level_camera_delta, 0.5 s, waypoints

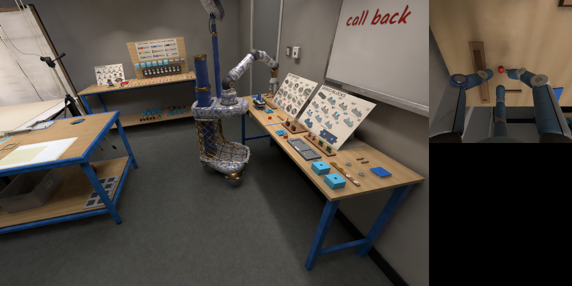R 561 612 1903, 0 100 1, -94 0 35, 30, tips 0 -24 147, 20 12 147, -20 11 147. Base. Camera 1392, -5 53 85, 100 9 0

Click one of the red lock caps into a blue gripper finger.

R499534502500500500494t500504500i497498500m503498500
